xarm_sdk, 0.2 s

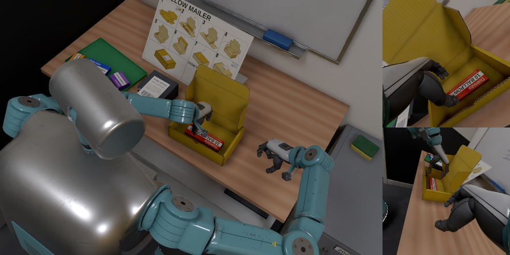R 497 -311 880, -15 21 -97, 52 85 11, 28, tips 15 17 124, 15 77 125, 7 43 74. L 514 -51 852, 2 0 -100, -100 -4 -2, 61, tips 15 -9 124, 21 -85 125, 4 -86 125. Base. Camera -170 -417 1991, 48 28 -83, 56 -82 4
right.set_servo_cartesian([497.2, -311.0, 879.6, 173.7, -13.6, 150.1])
right.set_gripper_position(250)
right.move_thumb(14.9, 16.8, 124.4)
right.move_index(15.2, 77.0, 125.3)
right.move_middle(6.6, 43.1, 73.6)
left.set_servo_cartesian([514.1, -51.4, 851.6, -178.7, 0.1, -87.8])
left.set_gripper_position(542)
left.move_thumb(14.6, -9.1, 124.2)
left.move_index(21.3, -85.0, 125.4)
left.move_middle(4.3, -85.6, 124.8)
base.move(0.0, 0.0, 0.0)

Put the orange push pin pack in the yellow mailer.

right.set_servo_cartesian([497.2, -310.8, 879.8, 173.7, -13.6, 150.1])
right.set_gripper_position(247)
right.move_thumb(15.0, 16.9, 124.4)
right.move_index(15.5, 76.5, 125.4)
right.move_middle(6.6, 43.1, 73.7)
left.set_servo_cartesian([489.7, -10.8, 867.6, -176.7, 0.8, -87.8])
left.set_gripper_position(713)
left.move_thumb(14.7, 1.1, 124.1)
left.move_index(21.3, -94.3, 125.3)
left.move_middle(4.3, -94.7, 124.7)
base.move(-0.1, -0.1, 0.0)
